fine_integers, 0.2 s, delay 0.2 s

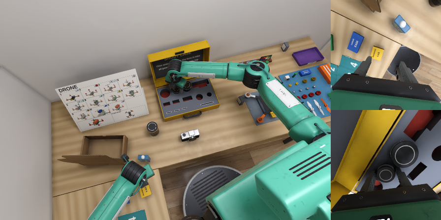R 711 -49 65, 0 0 -100, -87 -50 0, 55. L 344 336 151, 1 0 -100, 0 -100 0, 77. Base. Camera 189 226 1097, 39 -14 -91, -49 -87 -8
71110,-4949,6491,-27173,15762,-47,5545,34366,33584,15088,31391,-24,84,7712,0,0,0

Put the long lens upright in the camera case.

69674,-5574,10302,-27252,15639,-56,5601,40507,29467,15188,31386,-29,88,8012,3,-1,-2
